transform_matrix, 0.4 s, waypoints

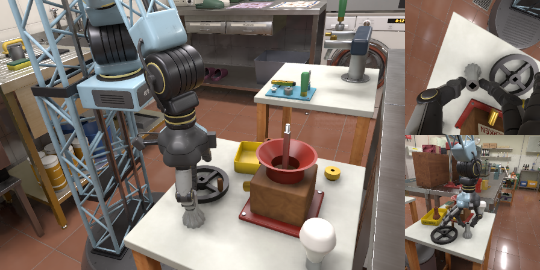R 426 -367 914, 0 -1 -100, -23 97 -1, 24, tips 0 -25 176, 30 124 157, 0 23 178, -30 124 158. Camera 647 -838 1357, -31 81 -50, 95 31 -8
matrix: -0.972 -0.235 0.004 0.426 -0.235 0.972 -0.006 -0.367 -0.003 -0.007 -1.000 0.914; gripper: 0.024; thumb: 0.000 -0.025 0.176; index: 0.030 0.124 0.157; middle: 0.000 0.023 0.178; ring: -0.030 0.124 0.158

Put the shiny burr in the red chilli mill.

matrix: -0.972 -0.235 0.004 0.426 -0.235 0.972 -0.006 -0.367 -0.003 -0.006 -1.000 0.924; gripper: 0.007; thumb: 0.000 -0.007 0.170; index: 0.030 0.111 0.168; middle: 0.000 -0.003 0.167; ring: -0.030 0.112 0.167
